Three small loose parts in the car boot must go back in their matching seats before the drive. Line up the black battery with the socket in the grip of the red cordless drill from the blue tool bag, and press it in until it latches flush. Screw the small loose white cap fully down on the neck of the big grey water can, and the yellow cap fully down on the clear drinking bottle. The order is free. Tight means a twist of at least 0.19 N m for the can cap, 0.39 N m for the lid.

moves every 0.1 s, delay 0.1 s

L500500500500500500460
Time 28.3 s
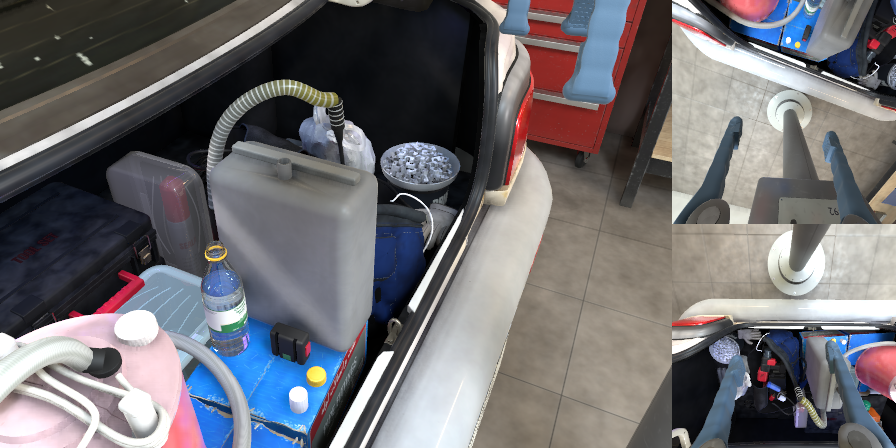C539 R563563442500600500471500404124e598526513 L555547365500600500529500596124e537501285

L496505501500496500460
L491512502500490500460
L482524504500478500500
L473536505500463500460
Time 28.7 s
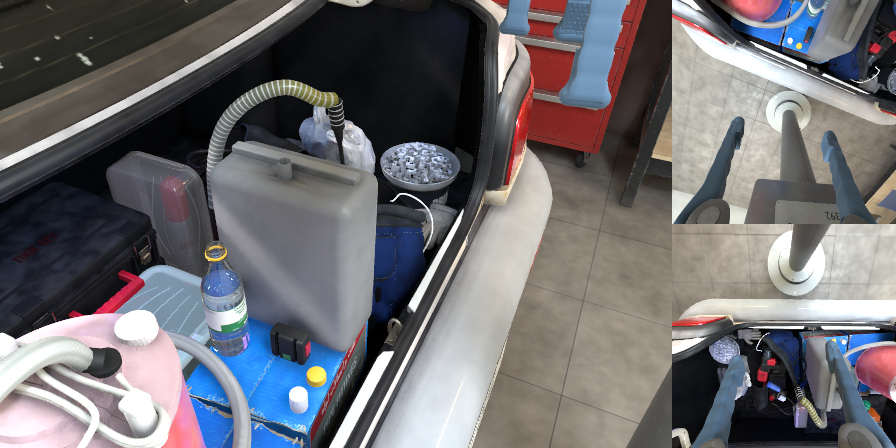C539 R563563442500600500471500404124e598526513 L553549365500600500523500597109e536502285

L467543506500452500460
L466545506500444500468
L467543507500442501500e490538502
L469541506500440501500
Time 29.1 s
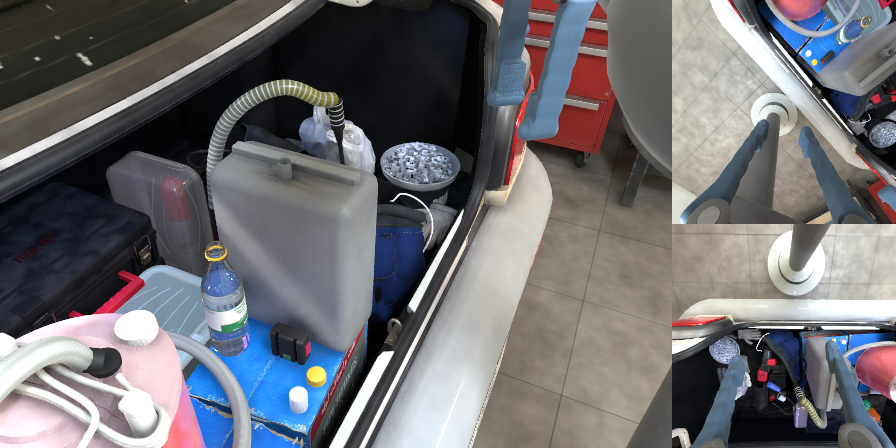C539 R563563442500600500471500404124e598526513 L544562367501600500473500596049e534510286

L471539506500440501500
L472537506500440501500
L473536505500440501500
L474535505500440501500e496537504
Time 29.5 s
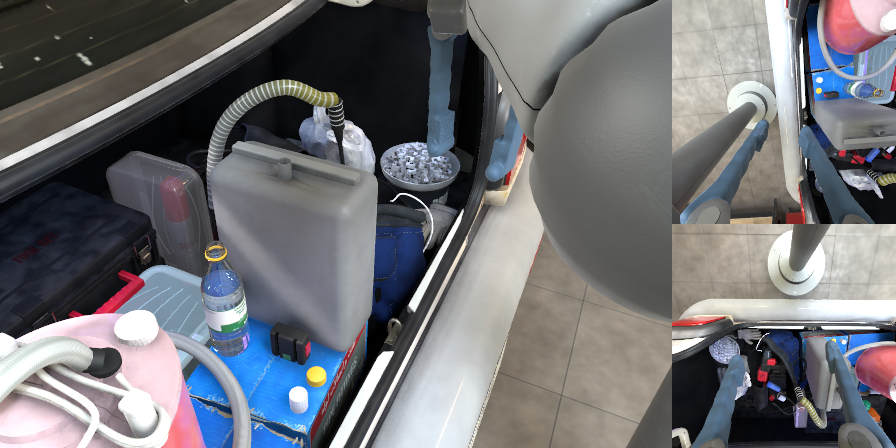C539 R563563442500600500471500404124e598526513 L535574369501600500420501560049e531522287

L475534505500440501500
L475534505501440501500
L475533505500440500500
L475534505500439500500
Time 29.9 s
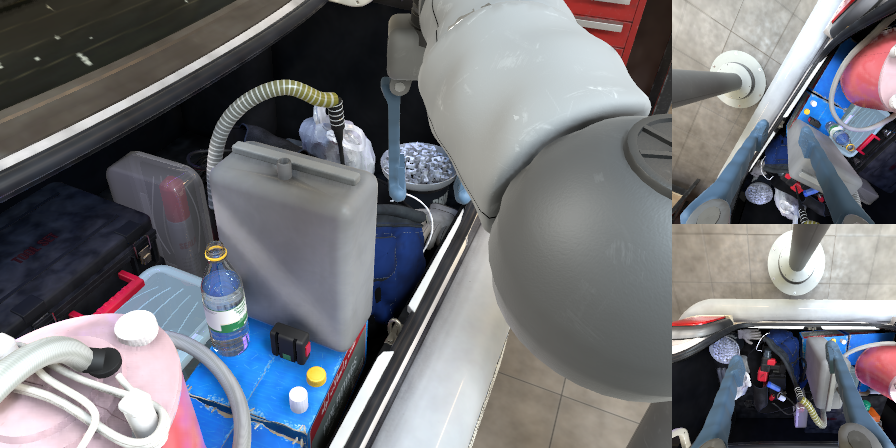C539 R563563442500600500471500404124e598526513 L526585371500600500400500500049e530533289

L475533505500439500500
L475534505500440501500e502538509
L474534505500440501500e503536509
L474535505500440501500e503531509
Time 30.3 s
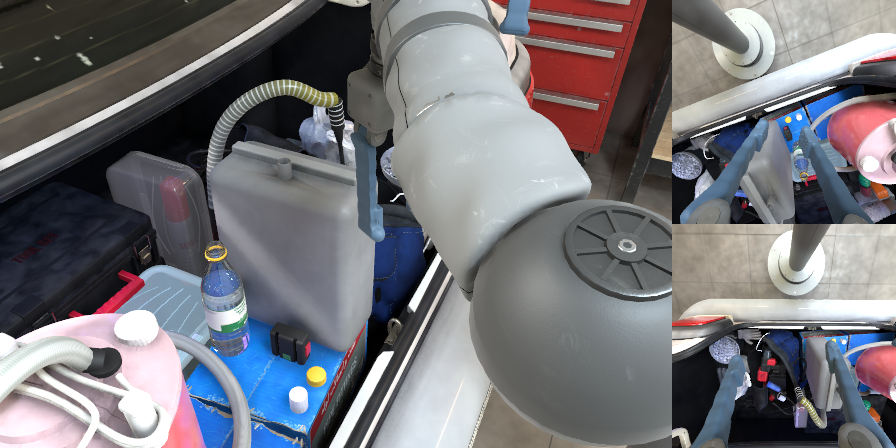C539 R563563442500600500471500404124e598526513 L519596373501600500421501439049e530544291

L473536505500440501500e502522509
L472538506500440501500e501516509
L471540506500440501500e501517511
L469542506500439500500e501517513
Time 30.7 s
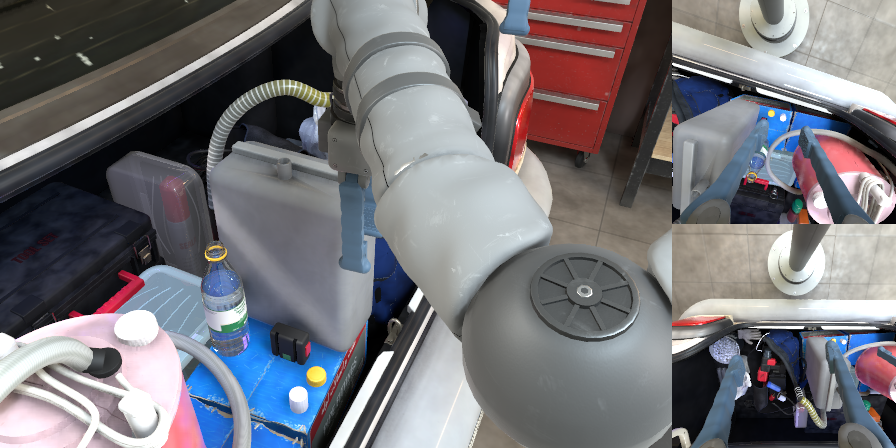C539 R563563442500600500471500404124e598526513 L510607375500600500475500403049e531552294

L466547506500440500500e501517516
L464553507500441501500e502520520
L464561507500453501500e502522522
L467568507500469501500e505527525
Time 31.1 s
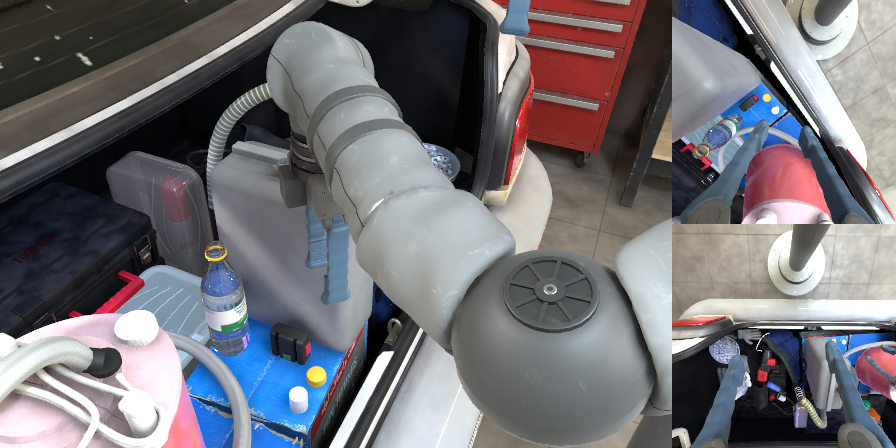C539 R563563442500600500471500404124e598526513 L499622377501600500538499408049e531557299

L472574506
L479579504
L487576503
L493569501
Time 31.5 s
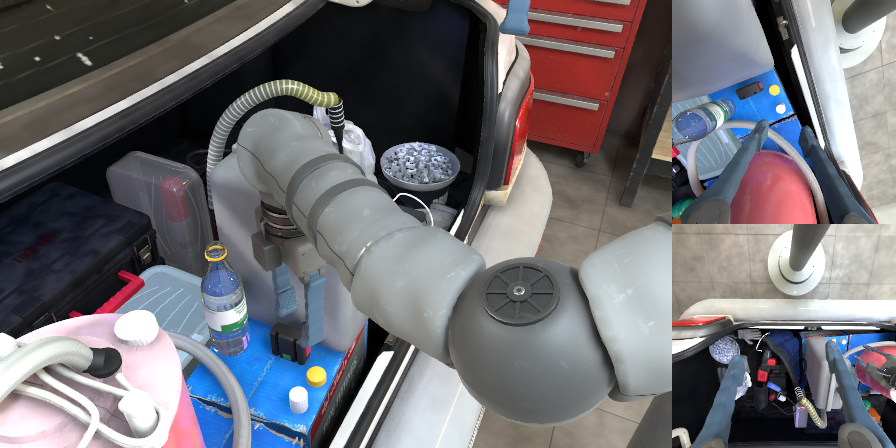C539 R563563442500600500471500404124e598526513 L491645379501600500556499417049e533566308

L498555501
L499540500
L500524500
L500513500
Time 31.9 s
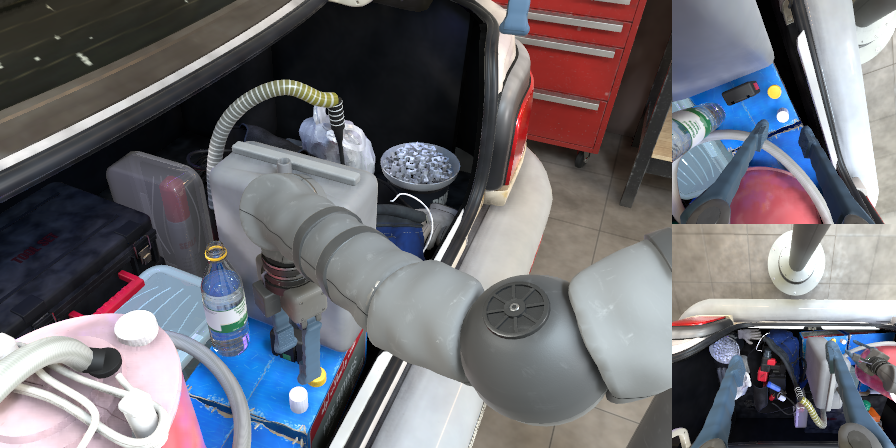C539 R563563442500600500471500404124e598526513 L490662379501600500555499417049e537575314

hold
hold
L500500500
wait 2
L499507500
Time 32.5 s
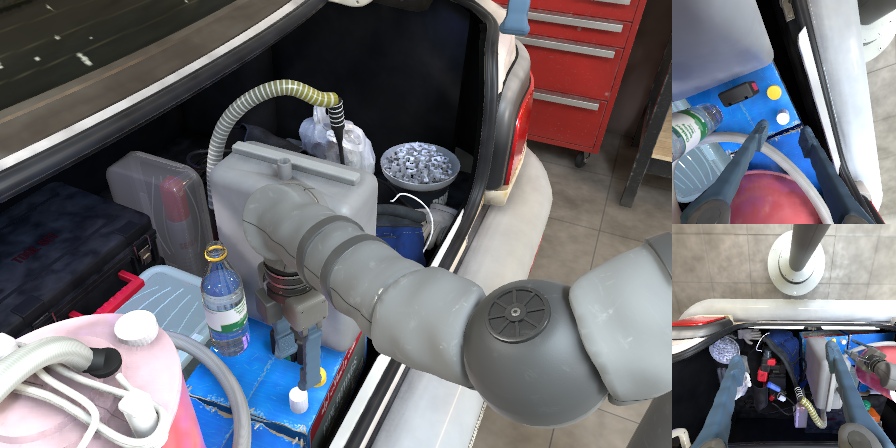C539 R563563442500600500471500404124e598526513 L490664379500600500555500417049e538577314

L499515500
L498526500
L497533500
L497535499
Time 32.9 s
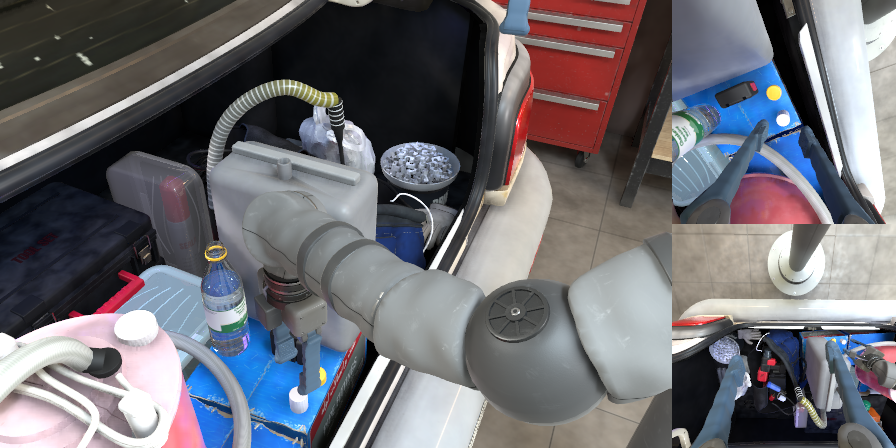C539 R563563442500600500471500404124e598526513 L490668379500600500555500417049e539579316

L499532500
L499526499
L500520500
L500514499
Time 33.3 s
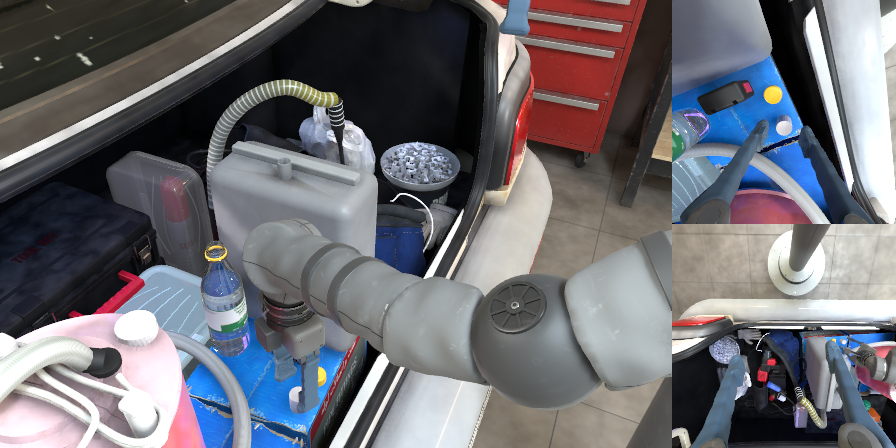C539 R563563442500600500471500404124e598526513 L489678379501600500555500417049e541583322

L500508500500500501466
hold
hold
hold
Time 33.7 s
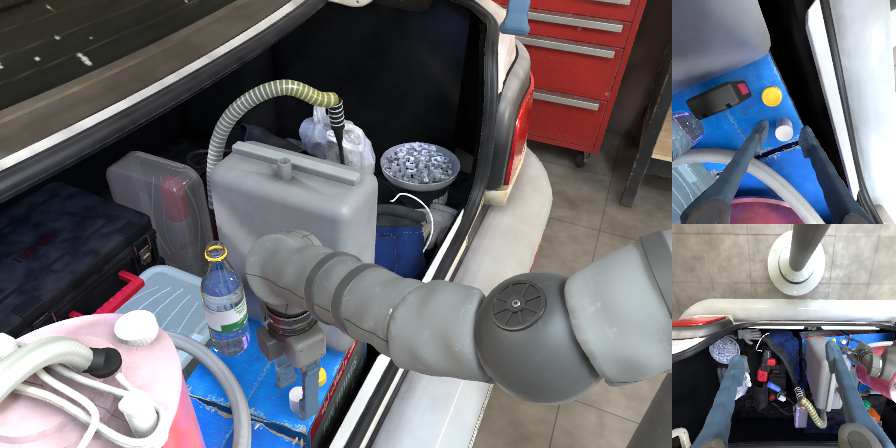C539 R563563442500600500471500404124e598526513 L489681379500600500555500417049e542584323

hold
hold
hold
hold
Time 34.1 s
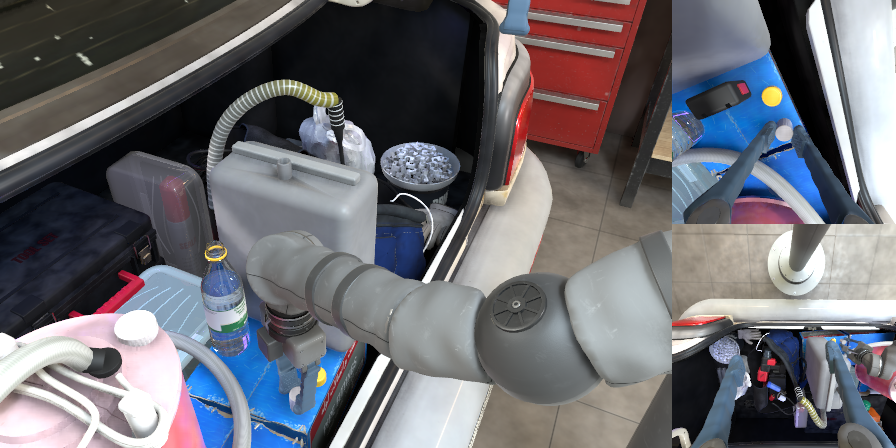C539 R563563442500600500471500404124e598526513 L489681379500600500555500417025e542584323

L500499500
L500490500
L500478500
L500457500
L500440500
L500426500
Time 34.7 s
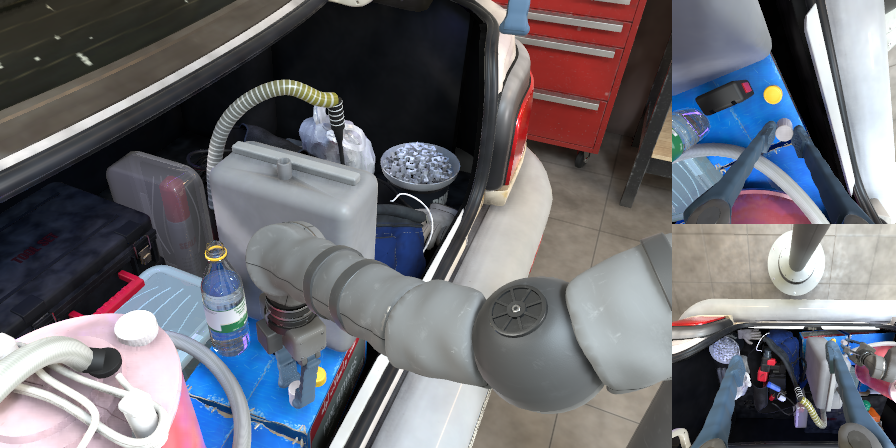C539 R563563442500600500471500404124e598526513 L489676379499600500555500417025e541582320

L500420500
L501417500500499498500e482461478
L501416500500497498500e484460482
L501416500500489499500e486461485
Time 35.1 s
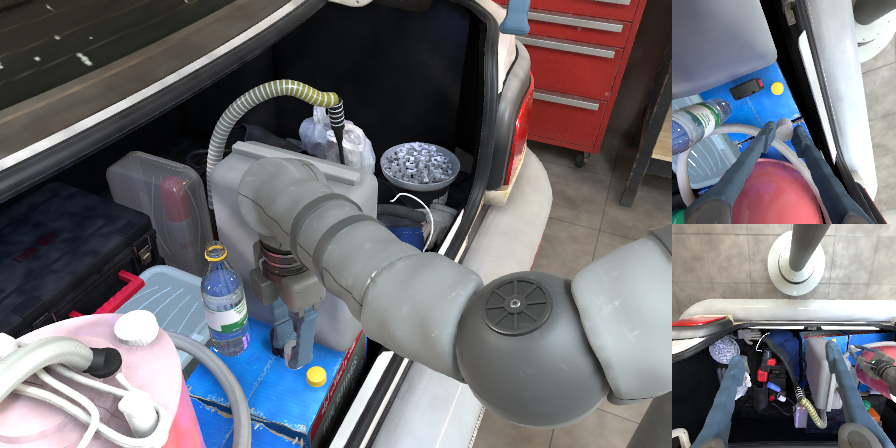C539 R563563442500600500471500404124e598526513 L489652379499600500555501417025e535571310

L501416500500479499500
L500416500500468499500
L500415500500459499500
L500415500500453499500e490454498
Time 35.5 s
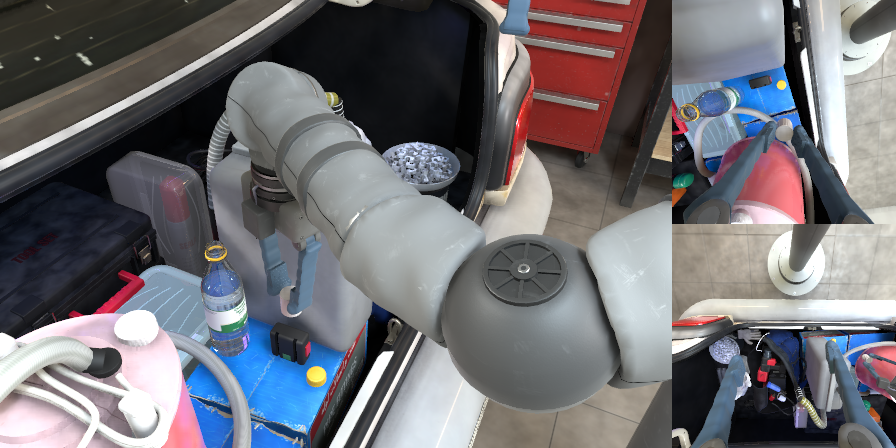C539 R563563442500600500471500404124e598526513 L489626379499600501569501428025e530559306

L501416502500448499500e491454502
L500420510500445499500e491453512
L499427523500444499500e493455526
L498447544500444499500e494463547
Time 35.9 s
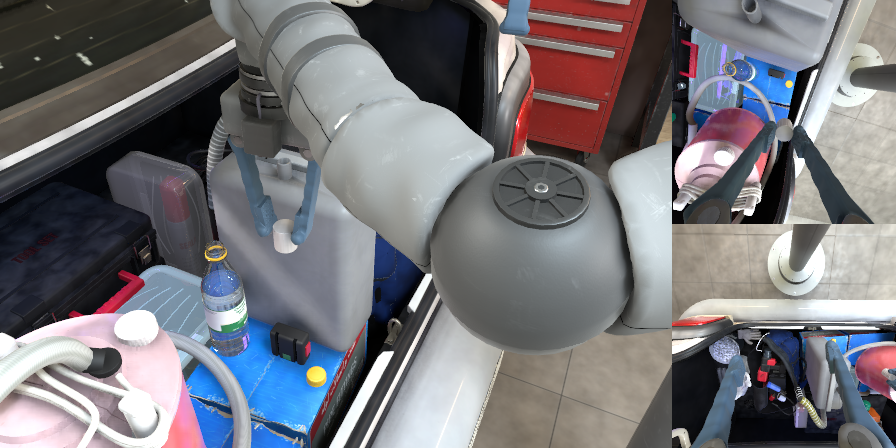C539 R563563442500600500471500404124e598526513 L489600379499600501596501474025e527545306

L496468562500445499500e498473565
L495487575500448500500
L494496578500452500500
L495501573500460501500
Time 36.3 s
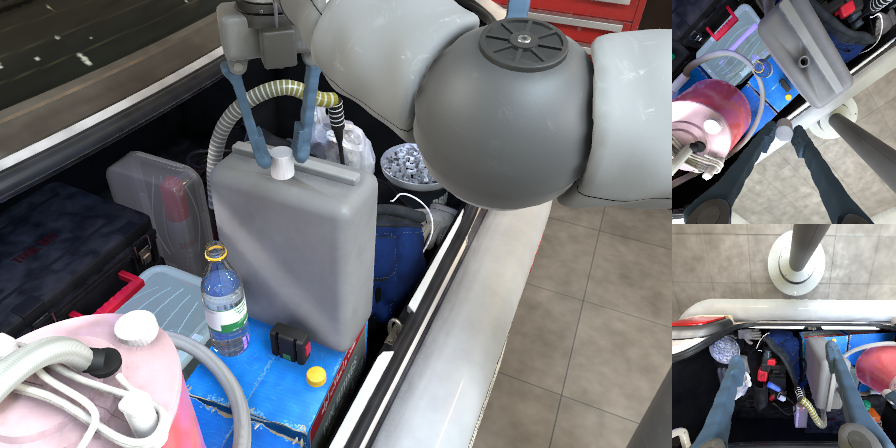C539 R563563442500600500471500404124e597526513 L488586396501600500595499533025e527535323

L496503564500469501500
L497503548500479502500
L498503533500487502500
L498502518
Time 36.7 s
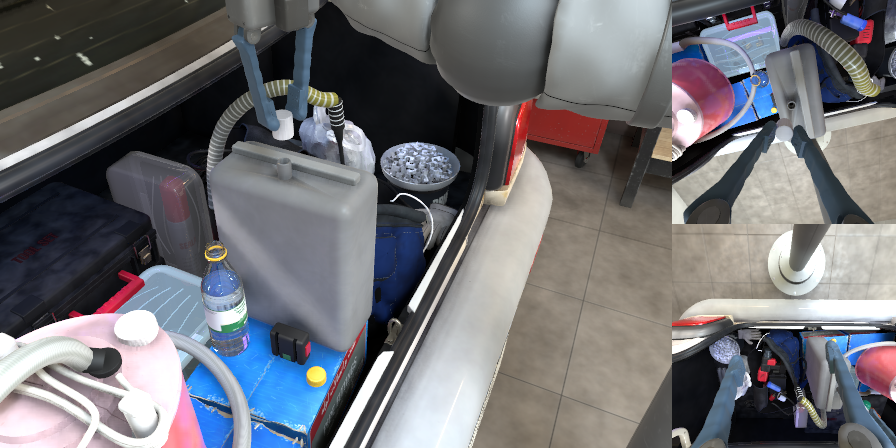C539 R563563442500600500471500404124e597526513 L487586417501600499575500566025e533533349

hold
hold
L500500501501500500500
hold
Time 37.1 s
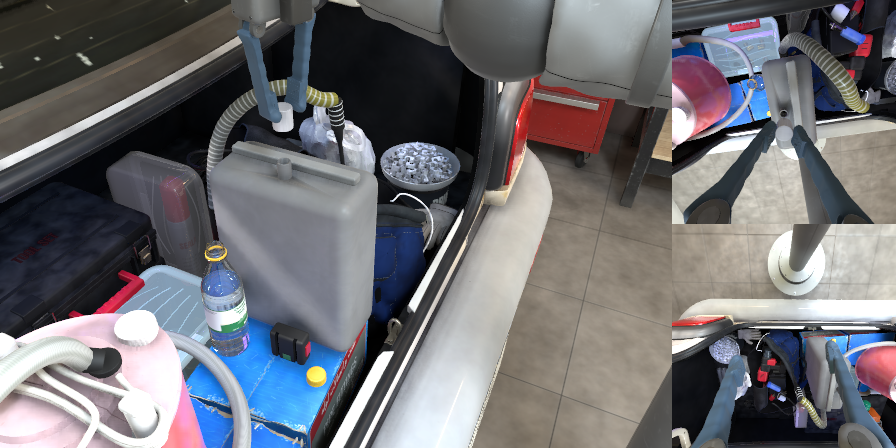C539 R563563442500600500471500404124e598526513 L487587421500600500571501570025e535533354

hold
hold
L500507500
L499514500
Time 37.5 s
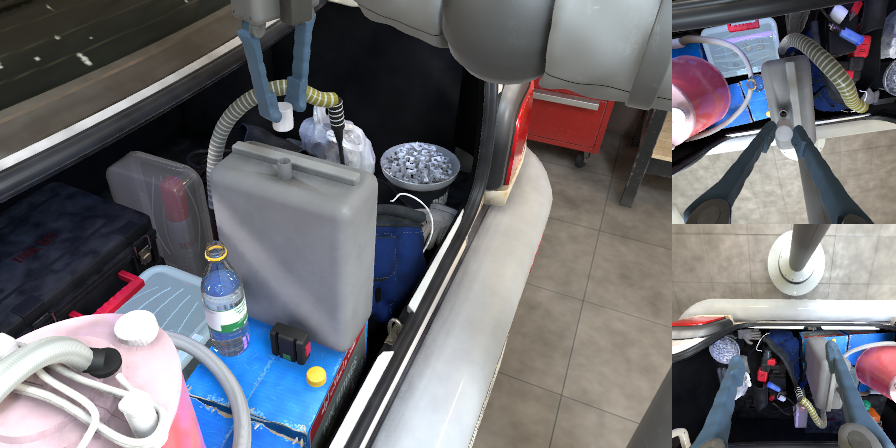C539 R563563442500600500471500404124e598526513 L487587421500600500571500570025e535533354

L498525500
L498531501
L499532501
L499528501
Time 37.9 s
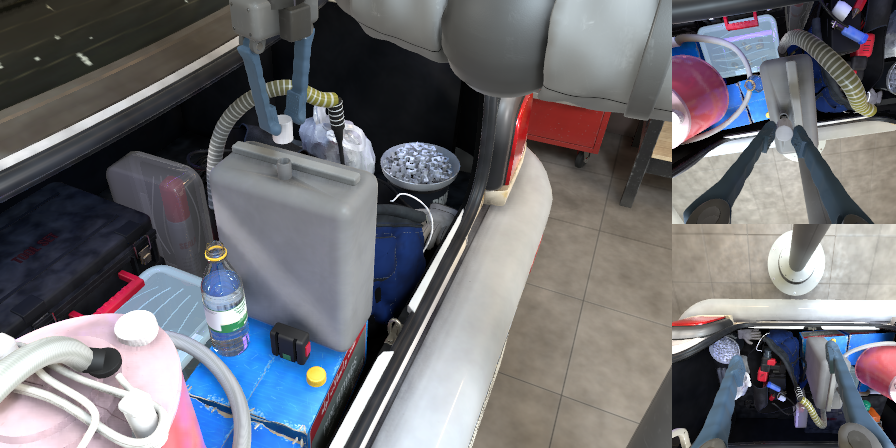C539 R563563442500600500471500404124e598526513 L486593421500600500571500570025e535536354

L499521500
L500516500
L500511500
L500509500
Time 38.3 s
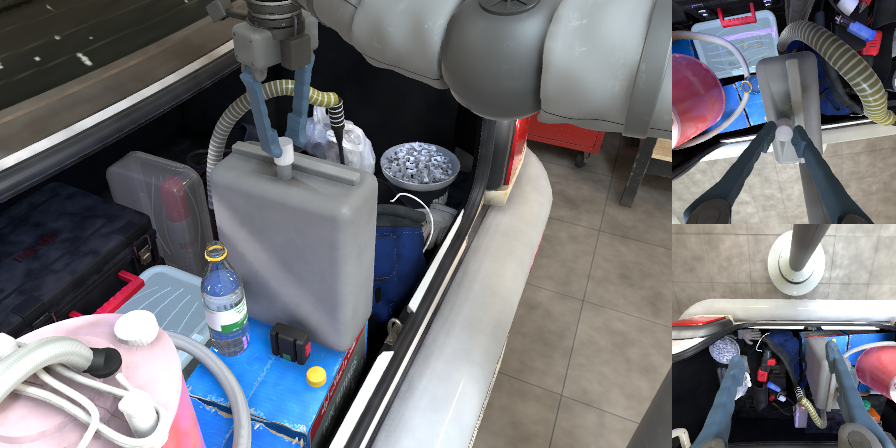C539 R563563442500600500471500404124e598526513 L486600422500600500571500570025e536541354

L500506500
L500503500
hold
L500502500499501500500
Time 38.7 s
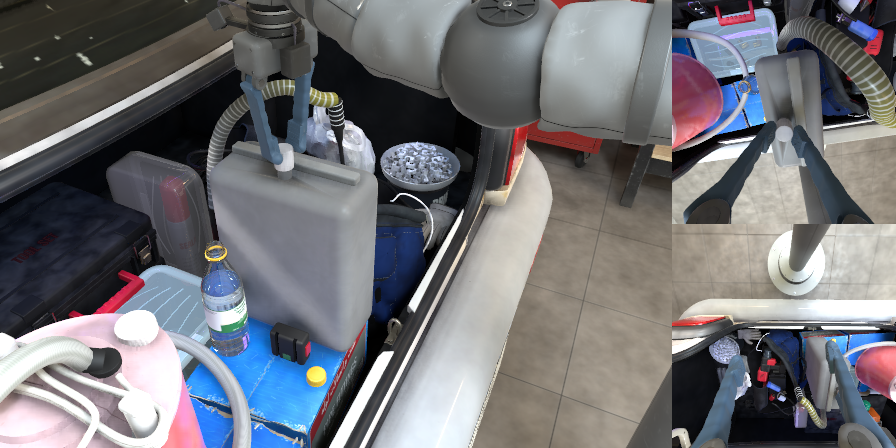C539 R563563442500600500471500404124e598526513 L486603421500600501571499570026e536542354

L500502500499507500500
L500502500499514500500
L500502500499525501500
L500502501500535501500e499492499
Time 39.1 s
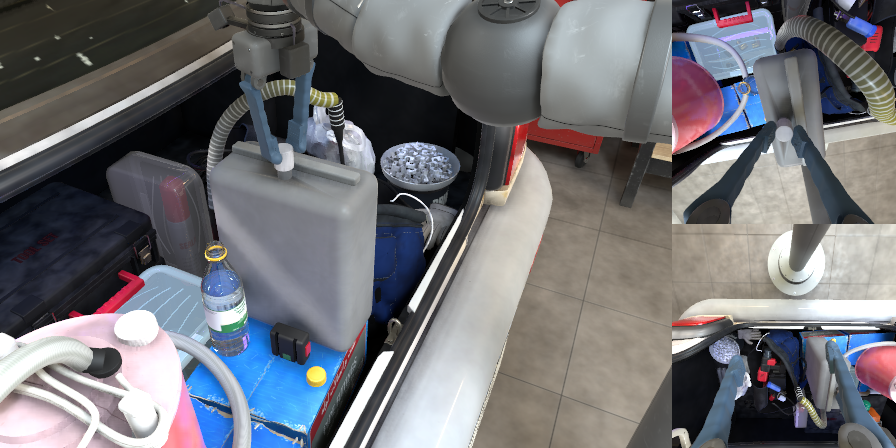C539 R563563442500600500471500404124e598526513 L486603421501600501575499566025e536542354

L500502501500547501500
L500502501500556501500
L500502501500562501500
L501502501500565501500
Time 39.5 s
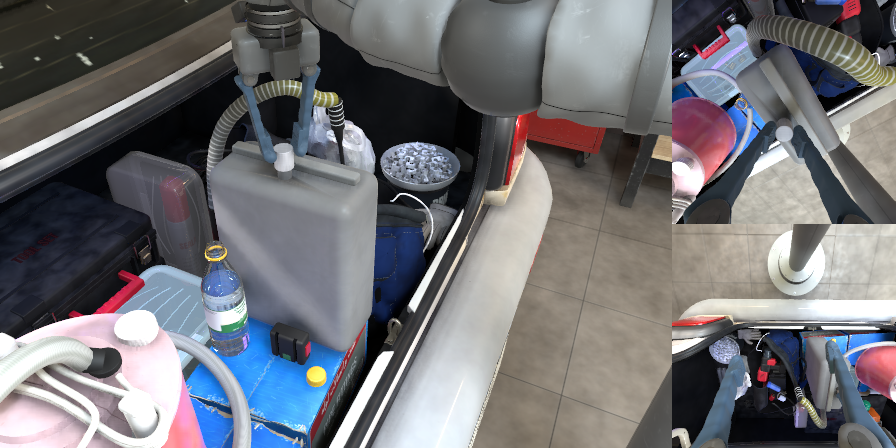C539 R563563442500600500471500404124e598526513 L486603421500600501596499528025e535539354

L501502501500566501500
L501502501500567501500
L501502501500567501500
L502502501500567501500
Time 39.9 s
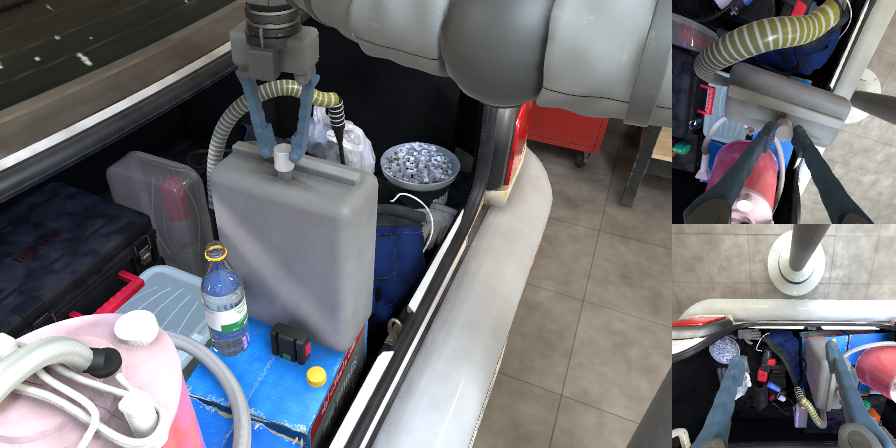C539 R563563442500600500471500404124e598526513 L486603421500600500592500460025e535537354

L502502501500567500500
L502502501500567500500
L502502501500567500500
L503502500500567500500
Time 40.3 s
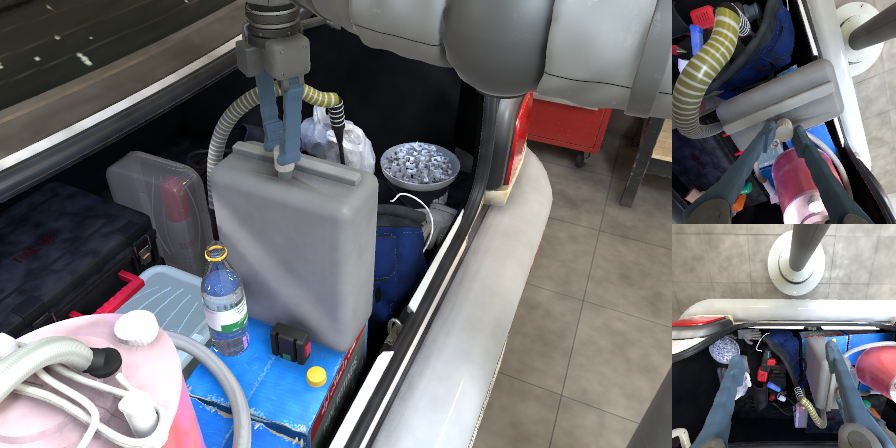C539 R563563442500600500471500404124e598526513 L485603421500600500543500410025e535535355

L503502500500567500500
L503502500500567500500
L503502500500567499500e499501498
L503502499500567499500e499502498
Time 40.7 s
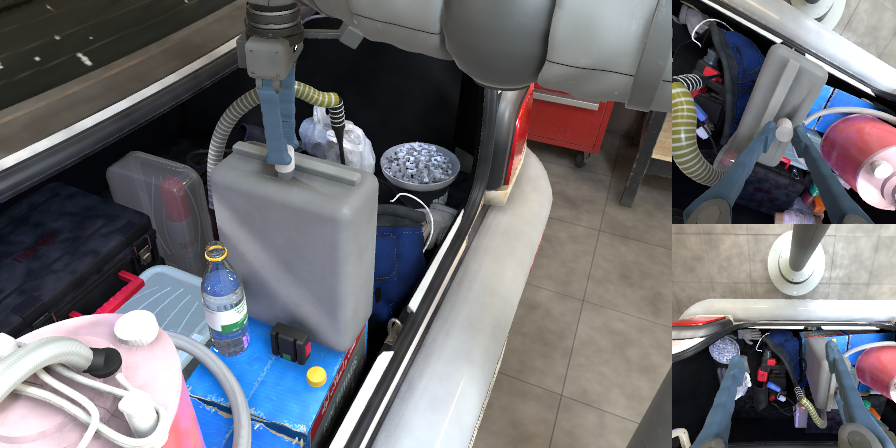C539 R563563442500600500471500404124e598526513 L485603422499600500473500404025e535534354

L503502499500567499500e499502498
L502502499500567499500
L502502499500567499500
L502502498499566500500
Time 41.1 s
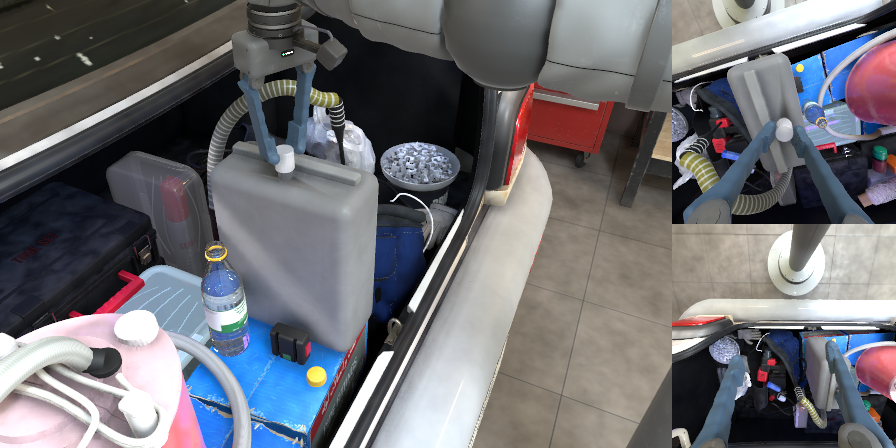C539 R563563442500600500471500404124e598526513 L486603422499600500416500445025e535534354

L502502498500566500500
L501502498500566500500
L501502498499567500500
L501501498499565500500
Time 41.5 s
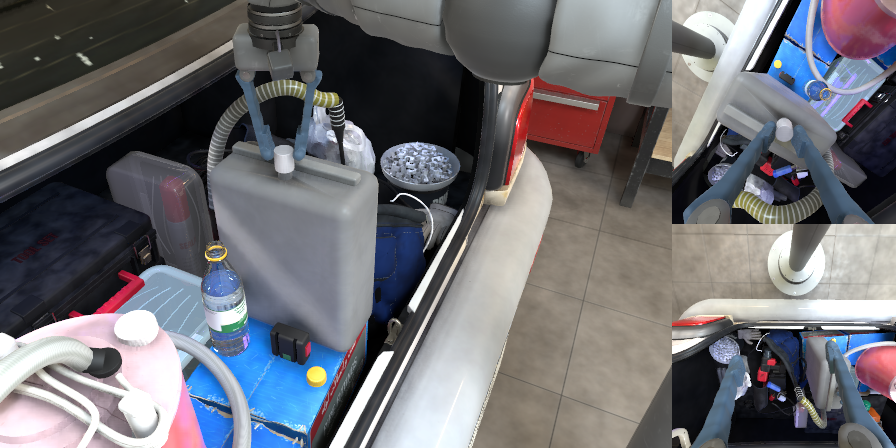C539 R563563442500600500471500404124e598526513 L486603422500600501401500513025e535533354

L500501498499557500500
L500501498499547500500
L500501498499539500500
L500501498500536500500
